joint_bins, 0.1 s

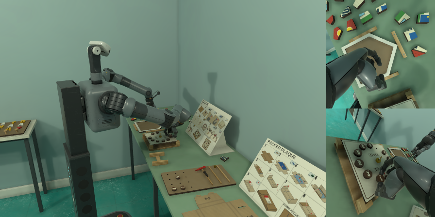R joints 61 22 -64 63 102 -67 -73, 560 45 48, -2 3 -100, -39 92 3, 10, tips 17 28 107, 26 64 109, 6 45 64, -14 43 57. L joints 72 77 -94 90 102 -53 111, 601 355 107, 8 -70 -71, -8 -71 70, 14, tips 17 -25 107, 26 -68 109, 6 -44 74, -13 -40 67. Torso joints 705. Base. Camera -291 -1381 830, 46 83 -32, 87 -49 -2

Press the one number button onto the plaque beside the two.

127 127 128 128 127 129 129 0 128 128 128 128 128 128 128 128 128 128 128 128 128 128 128 128 128 128 128 37 128 128 128 128 128 128 128 128 128 128 128 128 128 128 128 128
